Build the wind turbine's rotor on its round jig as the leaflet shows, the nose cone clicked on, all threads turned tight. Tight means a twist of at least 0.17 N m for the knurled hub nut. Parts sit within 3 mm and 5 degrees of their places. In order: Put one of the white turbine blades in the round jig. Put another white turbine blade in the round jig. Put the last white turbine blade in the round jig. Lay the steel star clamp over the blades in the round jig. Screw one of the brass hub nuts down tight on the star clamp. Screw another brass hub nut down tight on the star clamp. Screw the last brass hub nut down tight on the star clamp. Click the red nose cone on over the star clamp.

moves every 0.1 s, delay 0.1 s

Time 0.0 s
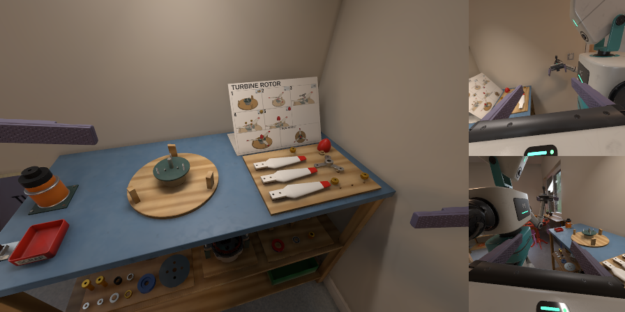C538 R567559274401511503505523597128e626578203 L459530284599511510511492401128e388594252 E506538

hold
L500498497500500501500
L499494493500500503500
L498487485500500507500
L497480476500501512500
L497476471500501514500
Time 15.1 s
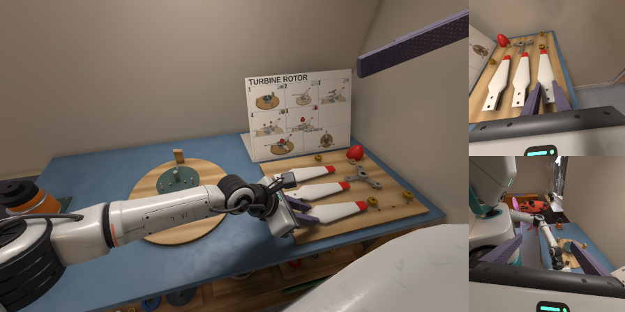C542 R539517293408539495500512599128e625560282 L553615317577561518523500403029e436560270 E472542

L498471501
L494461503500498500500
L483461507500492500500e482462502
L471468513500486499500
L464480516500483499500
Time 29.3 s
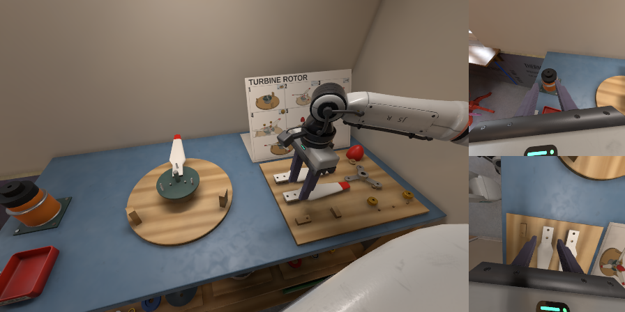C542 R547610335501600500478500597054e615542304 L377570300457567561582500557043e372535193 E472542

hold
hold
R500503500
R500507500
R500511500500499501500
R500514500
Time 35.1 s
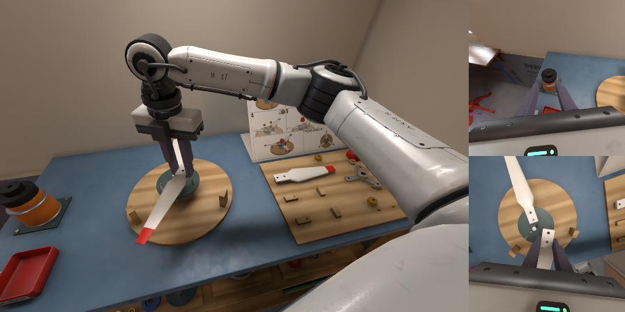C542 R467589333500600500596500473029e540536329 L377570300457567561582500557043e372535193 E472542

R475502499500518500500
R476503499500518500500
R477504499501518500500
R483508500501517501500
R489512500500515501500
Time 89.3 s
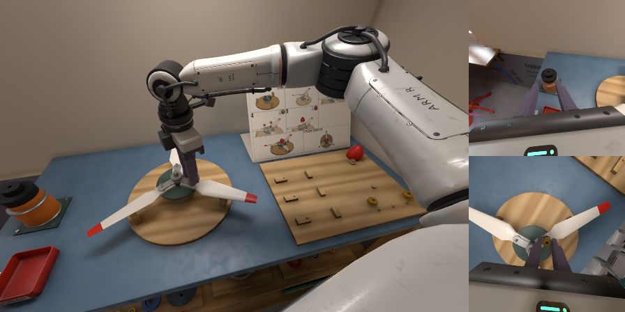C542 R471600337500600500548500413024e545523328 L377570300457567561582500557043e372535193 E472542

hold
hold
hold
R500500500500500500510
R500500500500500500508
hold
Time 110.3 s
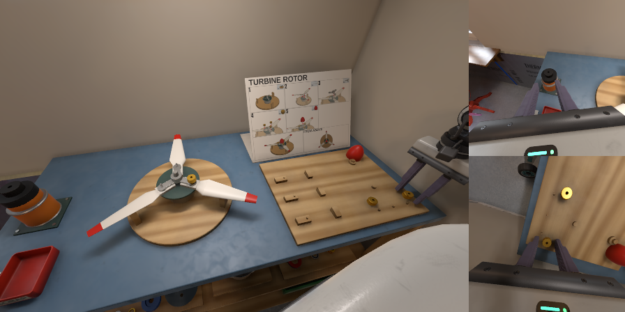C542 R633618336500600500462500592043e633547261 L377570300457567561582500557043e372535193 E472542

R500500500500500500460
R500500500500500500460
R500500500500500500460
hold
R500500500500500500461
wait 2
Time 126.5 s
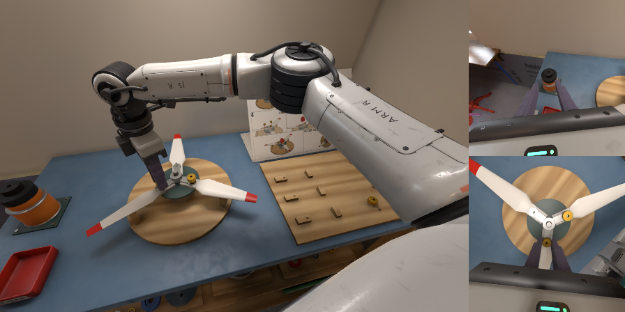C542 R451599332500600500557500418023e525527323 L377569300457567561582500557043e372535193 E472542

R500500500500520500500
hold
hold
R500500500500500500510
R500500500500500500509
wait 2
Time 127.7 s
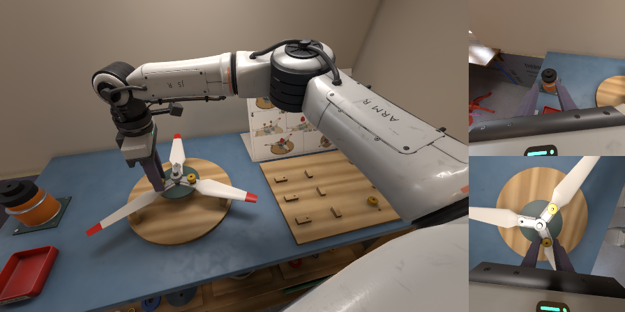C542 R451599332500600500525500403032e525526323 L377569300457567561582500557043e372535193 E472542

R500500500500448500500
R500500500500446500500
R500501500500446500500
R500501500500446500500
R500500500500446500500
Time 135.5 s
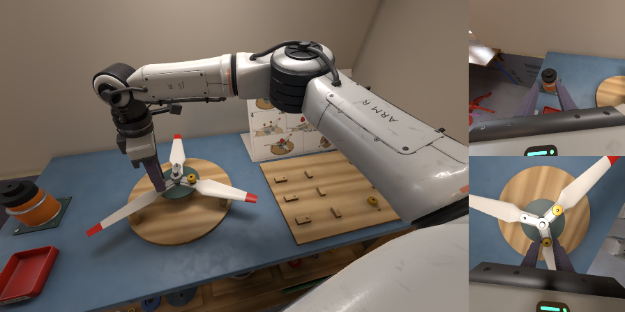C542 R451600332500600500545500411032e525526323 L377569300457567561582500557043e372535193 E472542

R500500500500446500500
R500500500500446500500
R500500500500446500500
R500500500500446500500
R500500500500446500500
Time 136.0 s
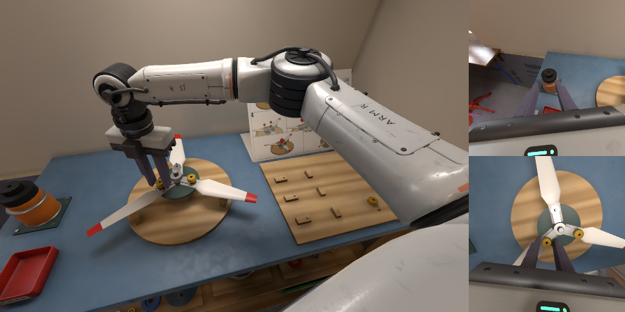C542 R451600332500600500600500492032e525529324 L377569300457567561582500557043e372535193 E472542

R500501500500446500500
R500500500500446500500
R500500500500446500500
R500500500500446500500
R500500500500446500500
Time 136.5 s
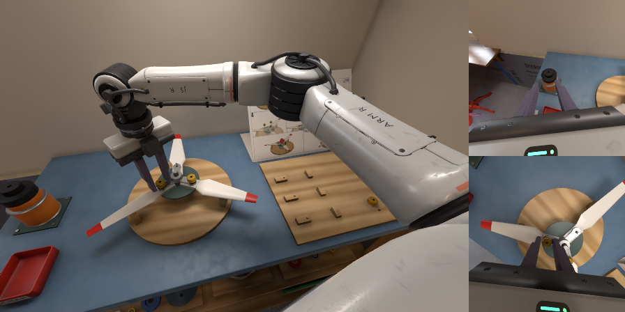C542 R451600332500600500558500581032e526531324 L377569300457567561582500557043e372535193 E472542

R500500500500446500500
R500500500500446500500
R500500500500446500500
R500500500500446500500
R500500500500446499500
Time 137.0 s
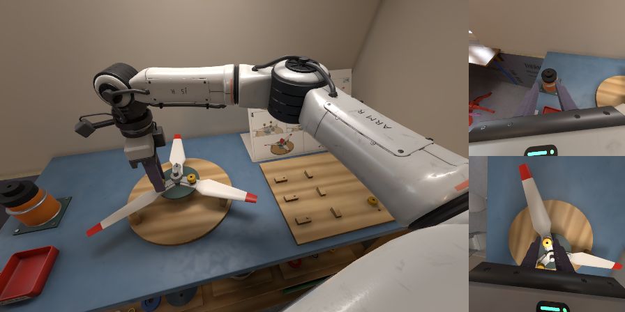C542 R451600332500600500460500592032e526532324 L377569300457567561582500557043e372535193 E472542

R500500500500446499500
R500500500500446500500
R500500500500447500500
R500500500500447500500
R500500500500446500500
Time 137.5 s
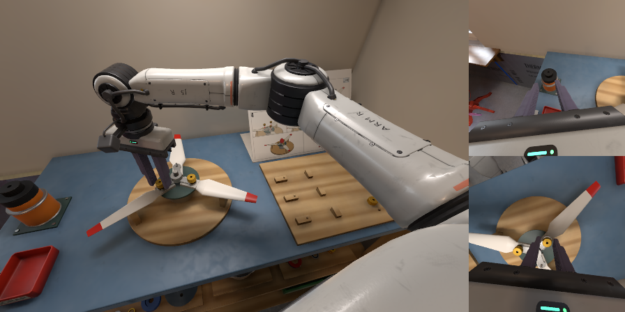C542 R451600332500600500401500514032e526533324 L377569300457567561582500557043e372535193 E472542

R500500500500446500500
R500500500500446499500
R500500500500446499500
R500500500500446500500
R500500500500450500500
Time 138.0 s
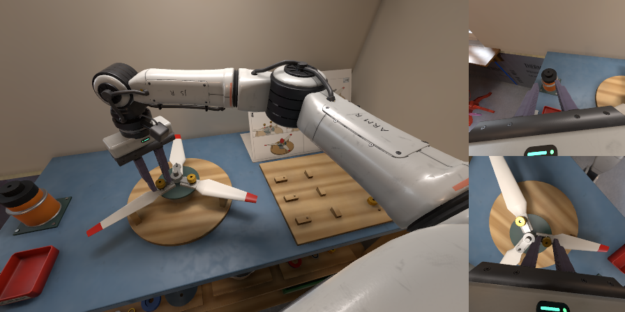C542 R451600332500600500437500422032e526534324 L377569300457567561582500557043e372535193 E472542

R500500500500469500500
R500500500500489500500
hold
R500500500500500500468
hold
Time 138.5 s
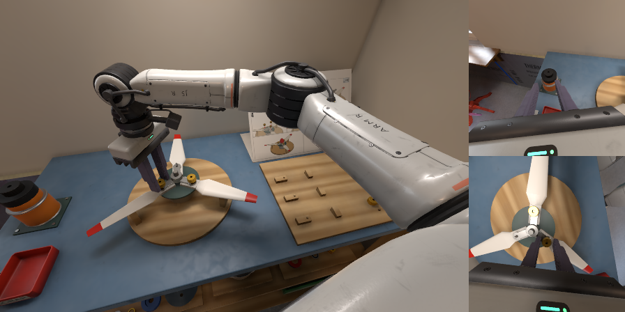C542 R451600332500600500471500404032e526534325 L377569300457567561582500557043e372535193 E472542

hold
hold
R500500500500504500500
R500500500500523500500e500496500
R500500500500543500500
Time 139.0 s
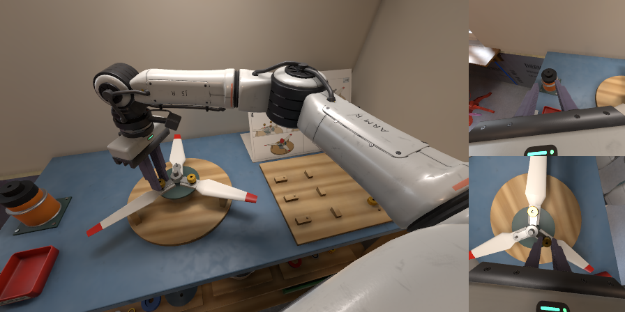C542 R451600332500600500464500407023e526535325 L377569300457567561582500557043e372535193 E472542

R500500500500552500500
R500500500500554500500
R500500500500554500500
R500500500500554500500
R500500500500554500500
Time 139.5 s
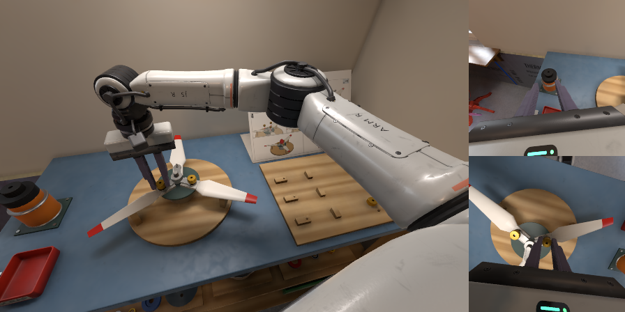C542 R451601332500600500402500478023e526534324 L377570300457567561582500557043e372535193 E472542

R500500500500554500500
R500500500500554500500
R500500500500554500500
R501500500500554500500
R501500500500554500500e502496500
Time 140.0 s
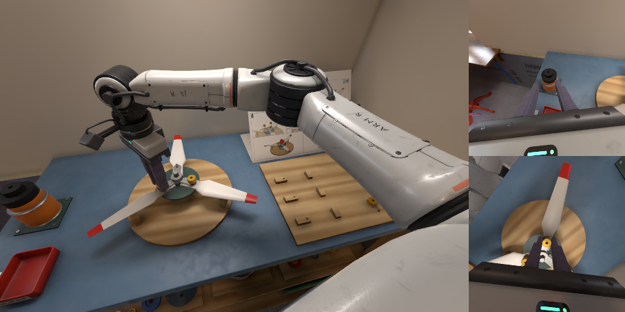C542 R451601332500600500431500572023e525534324 L377570300457567561582500557043e372535193 E472542

R501500500500554500500
R501500500500554500500
R501500500501554500500
R501500500501554500500
R501500500500554500500
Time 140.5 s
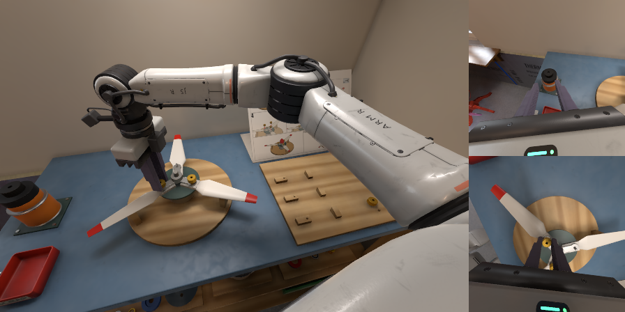C542 R451600332500600500526500597023e526532324 L377570300457567561582500557043e372535193 E472542

R501500500500554500500
R501500500500554500500
R501500499500555500500
R501500499500555500500
R500500499500554500500e499495499
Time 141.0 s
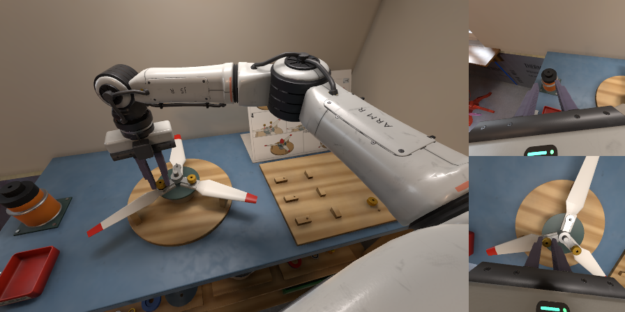C542 R451601332500600500596500527023e526531324 L377570300457567561582500557043e372535193 E472542

R500500499500553500500
R500500499500554500500
R500500499500554500500
R500500499500554500500
R500500500500554500500
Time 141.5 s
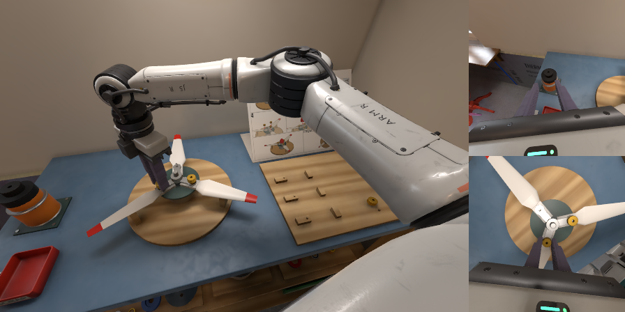C542 R451600332500600500573500432023e525529324 L377570300457567561582500557043e372535193 E472542

R500500500500550500500
R500500500500531500500
R500500500500511500500
hold
hold
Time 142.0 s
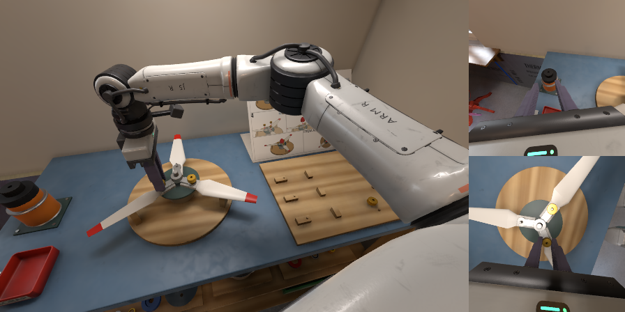C542 R451600332500600500522500403023e525527324 L377570300457567561582500557043e372535193 E472542

R500500500500500500510
R500500500500500500509
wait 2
R500500500500496500500
R500500500500477500500
R500500500500458500500
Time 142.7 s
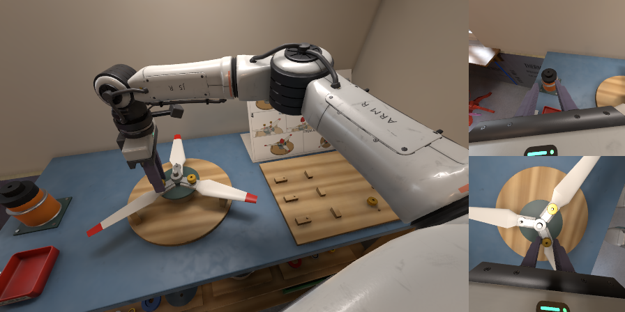C542 R451600332500600500525500403032e525527324 L377570300457567561582500557043e372535193 E472542

R500500500500449500500
R500500500500447500500
R500500500500447500500
R500500500500448500500
R500501500500448500500
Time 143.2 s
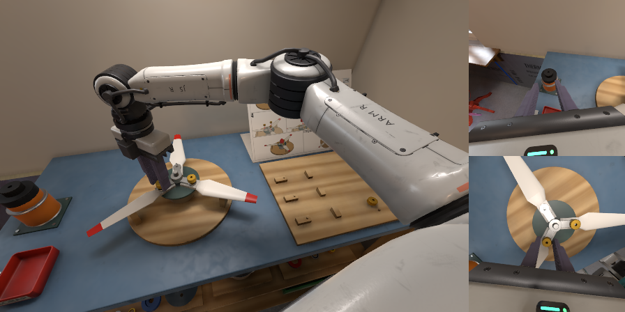C542 R451600332500600500592500461032e525529324 L377570300457567561582500557043e372535193 E472542

R500501500500447500500
R500500500500447500500
R500499500500447500500
R500500500500447500500
R500500500500447500500
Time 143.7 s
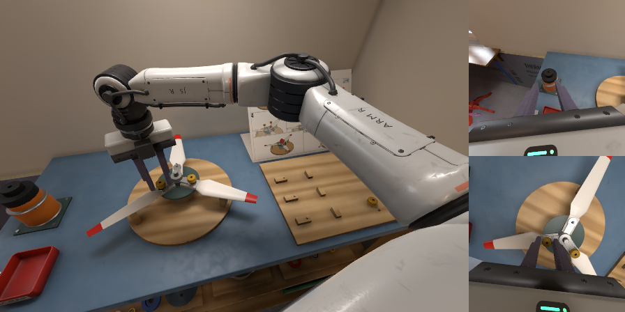C542 R451600332500600500583500556032e525531324 L377570300457567561582500557043e372535193 E472542

R500500500500447500500
R500500500500447500500
R500500500500447500500
R500500500500448500500
R500500500500448500500
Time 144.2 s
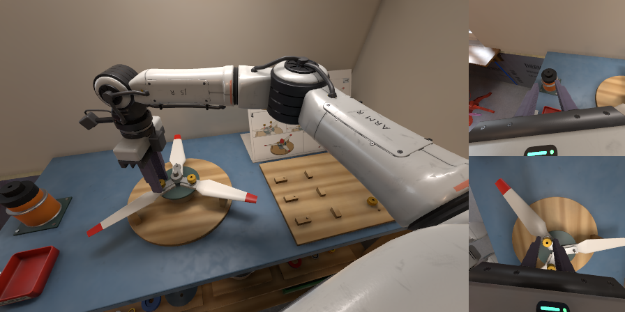C542 R451600332500600500496500600032e526532324 L377570300457567561582500557043e372535193 E472542

R500500500500447500500
R500500500500447500500
R500500500500447499500
R500500500500447499500
R500500500500447500500
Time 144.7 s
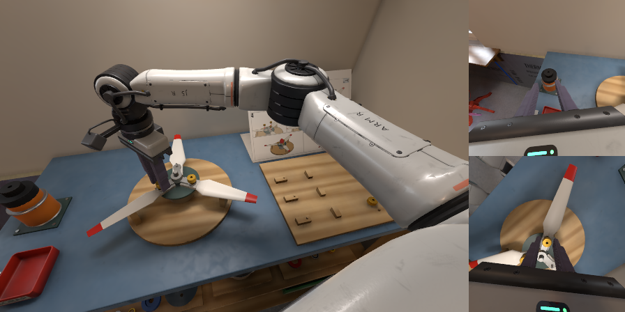C542 R451600332500600500414500550032e526533324 L377570300457567561582500557043e372535193 E472542

R500500500500447500500
R500500500500447500500
R500500500500447500500
R500500500500451499500
R500500500500470499500
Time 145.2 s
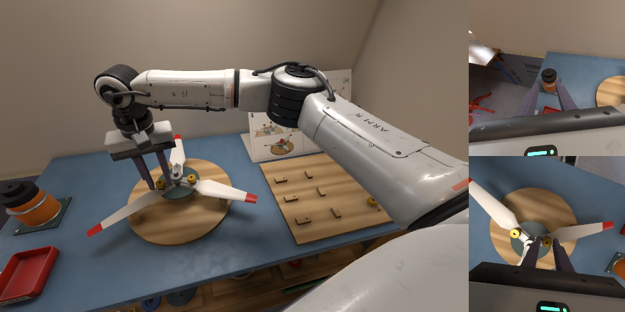C542 R451600332500600500411500454032e526534325 L377570300457567561582500557043e372535193 E472542

R500500500500490500500
hold
R500500500500500500468
hold
hold
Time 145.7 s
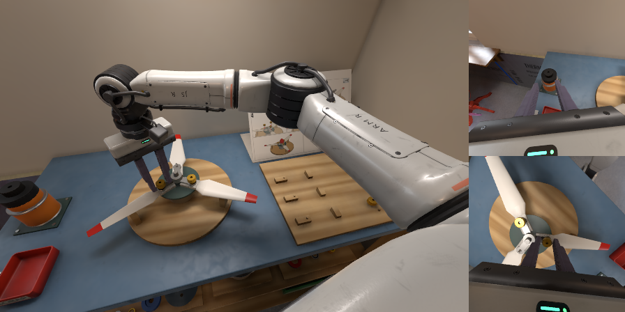C542 R451600332500600500427500432032e526535324 L377570300457567561582500557043e372535193 E472542

hold
hold
hold
R500500500500503500500
R500500500500521500500e500497500
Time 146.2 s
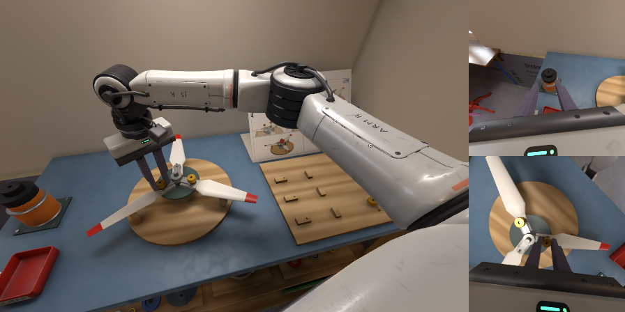C542 R451600332500600500427500432023e525535324 L377570300457567561582500557043e372535193 E472542

R500500500500539500500
R500500500500547500500
R500500500500549500500
R500500500500549500500
R500500500500549500500
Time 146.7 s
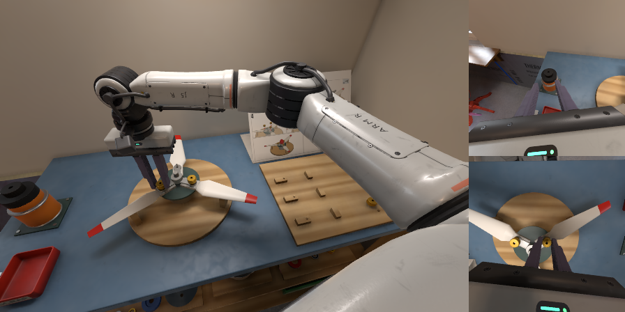C542 R451601332500600500400500502023e525534324 L377570300457567561582500557043e372535193 E472542

R500500500501549500500
R500500500501549500500
R500500500500549500500
R501500500500549501500e500494500
R501500500500549501500
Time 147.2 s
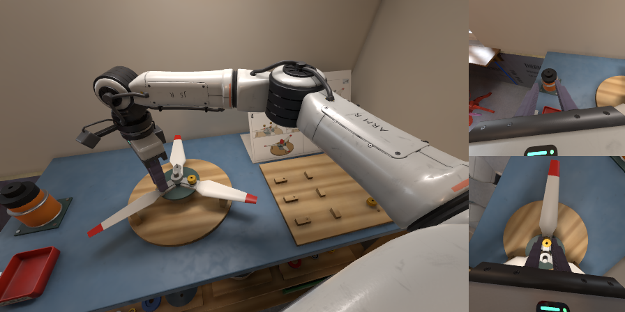C542 R451601332500600500442500582023e525534324 L377570300457567561582500557043e372535193 E472542

R501500500500549500500
R501500500500548500500
R501500500500548500500
R501500500500549500500
R501500500500548500500
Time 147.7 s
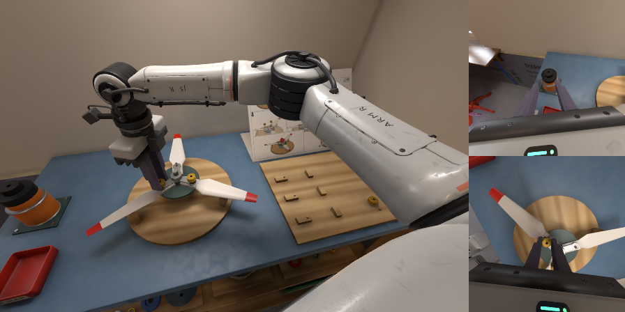C542 R451600332500600500530500595023e526530324 L377569300457567561582500557043e372535193 E472542

R501500500500543500500
R500500500500538500500
R500500500500531500500
R500500500500524500500
R500500500500514500500
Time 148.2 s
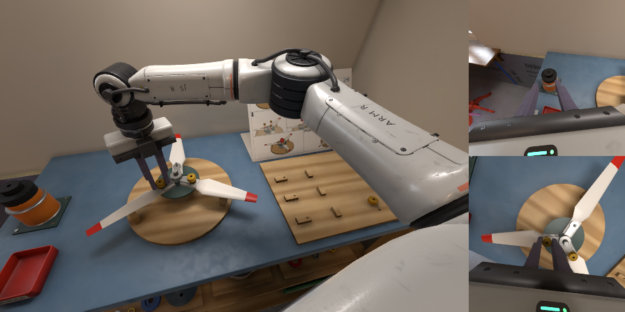C542 R451600332500600500584500554024e526529324 L377569300457567561582500557043e372535193 E472542

hold
hold
R500500501500512500500
R500500501500521500500
R500500500500516500500
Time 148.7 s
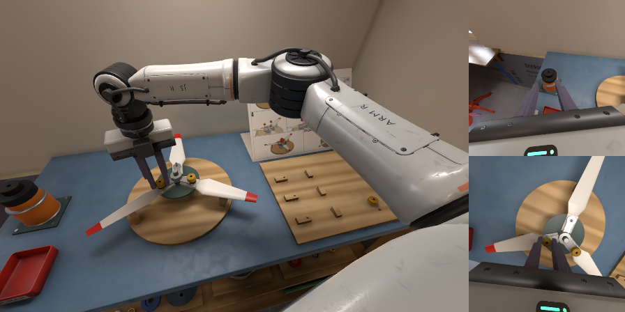C542 R451600332500600500593500538024e526529324 L377569300457567561582500557043e372535193 E472542

hold
hold
R500500500500501499511
hold
R500500500500501500500
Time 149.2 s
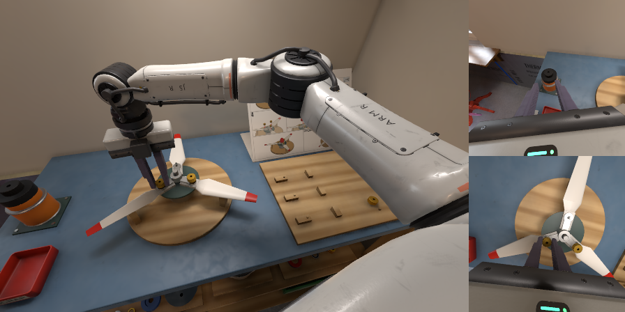C542 R451600332500600500596500529024e525529324 L377569300457567561582500557043e372535193 E472542

hold
R500499500
R500494500
R501487500
R507477500500499500500
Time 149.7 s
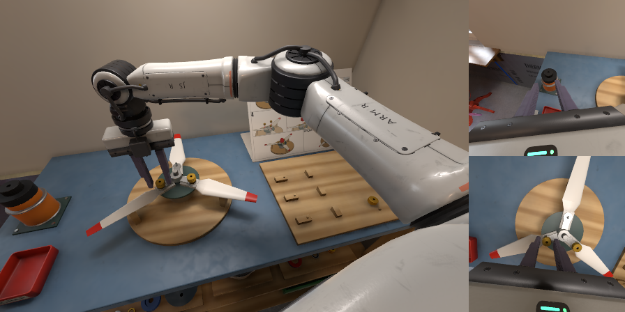C542 R451598332500600500596500529034e526528324 L377569300457567561582500557043e372535193 E472542

R515470500500498500500
R530479499500495500500
R545493500500493500500
R551500500500492500500
R551502499499492499503
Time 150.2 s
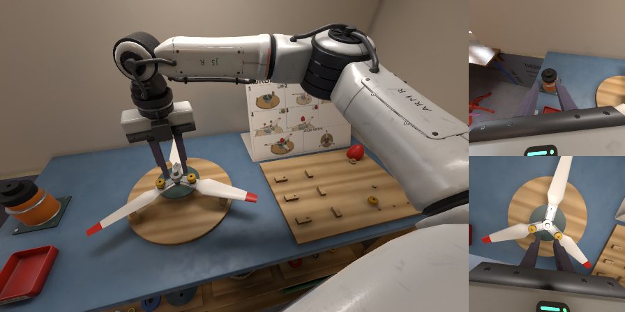C542 R466588332499600501593500536034e539523327 L377569300457567561582500557043e372535193 E472542

R551503499499492499500
R551504499499491499500
R551504499500491499500
R551503499500492499500
R551502500499492499500
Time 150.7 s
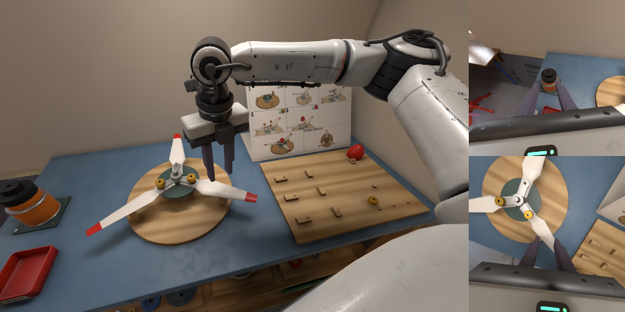C542 R495590332500600501586500551037e567525329 L377569300457567561582500557043e372535193 E472542

R551503500499492499500
R552503500499492499500e550504482
R551503499500492500503
R550503499500492500500
R551503499499492499500
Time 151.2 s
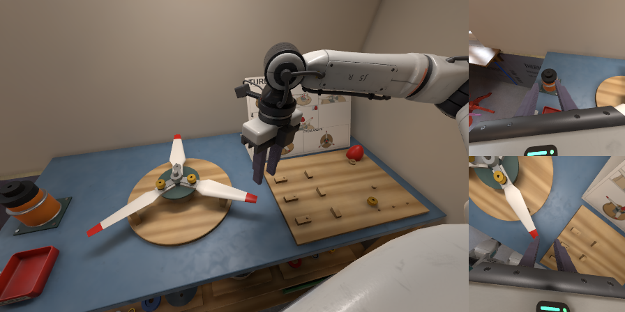C542 R523592331499600501577500564038e595529320 L377569300457567561582500557043e372535193 E472542

R551502500499492499500
R551503500500491499500
R551503500500491499500
R551503499500492499500
R551503499500492499503
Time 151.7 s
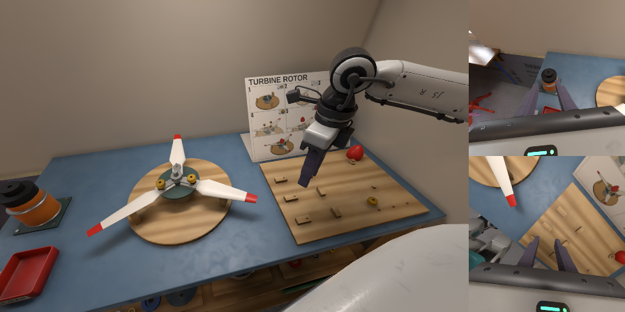C542 R551594331499600500566500575040e617536301 L377570300457567561582500557043e372535193 E472542

R550503500500492499500
R548505500500492499500
R547509499500492499500
R545512500500492499500e511510467
R541515500500492500500e507511472
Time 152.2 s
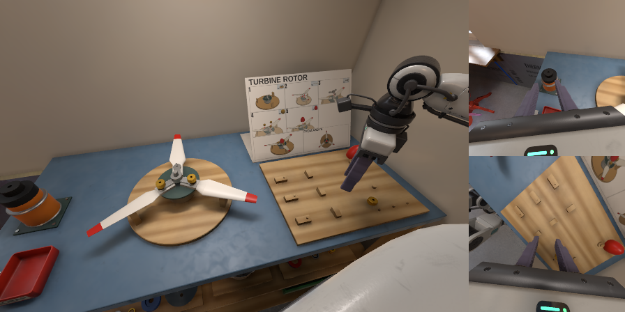C542 R578597331500600500554500584043e629541279 L377570300457567561582500557043e372535193 E472542

R538518500500493500500
R535520499500493499500
R532521499500493499500
R528521500500494499500
R520516501500496499500
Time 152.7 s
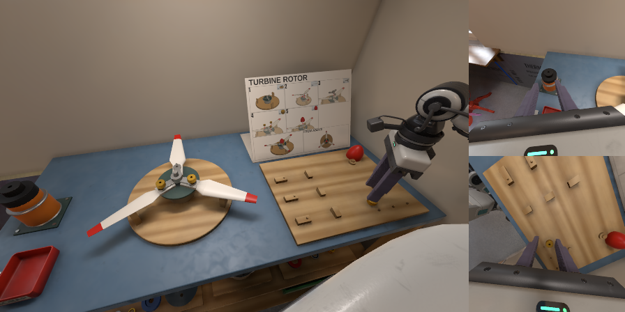C542 R598608330500600500542500591043e633545265 L377570300457567561582500557043e372535193 E472542

R512511500500497500500
R506505500
R502501500
hold
hold
R500506500e500503499
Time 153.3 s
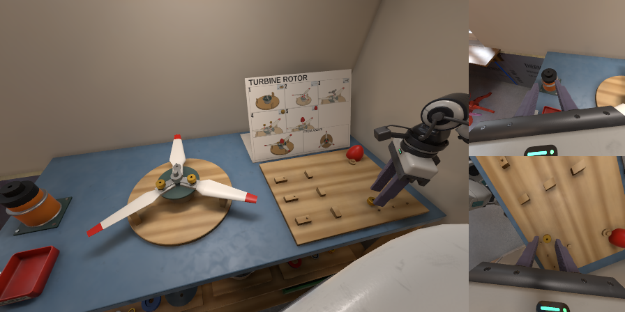C542 R603612330500600500538500592043e633545262 L377570300457567561582500557043e372535193 E472542

R500513501e500503500
R499515501e500501501
R499513500
R500508500
hold
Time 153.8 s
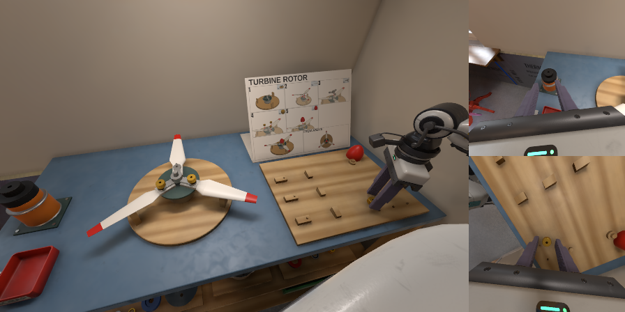C542 R602618330500600500538500592043e633545262 L377570300457567561582500557043e372535193 E472542

hold
R500499500500500500460
R500500500500500500460
R500500500500500500460
hold
R500500500500500500460
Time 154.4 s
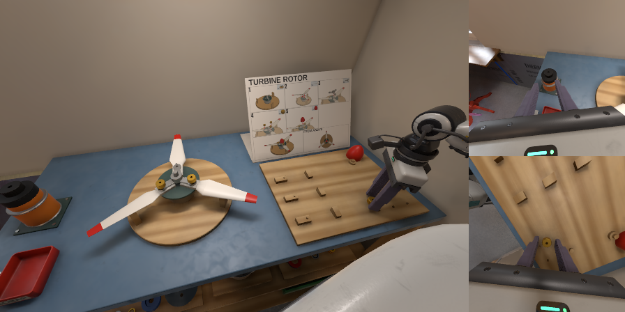C542 R603618331500600500538500592031e633545262 L377570300457567561582500557043e372535193 E472542

R500500500500500500476
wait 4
R500493500
R500485500
R499472500
R495461500500499500500e499501505
